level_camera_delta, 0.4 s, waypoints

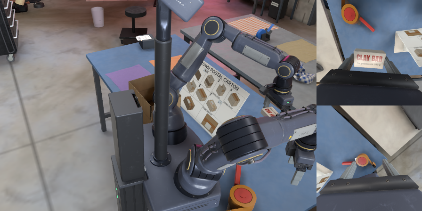R 451 755 631, 0 100 0, -25 0 -97, 80. L 468 750 913, 0 100 0, -31 0 95, 85. Base. Camera 1083, 0 61 79, 100 -1 0

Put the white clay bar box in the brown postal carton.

R499501499500500501500 L500500499500500500497 B390481518
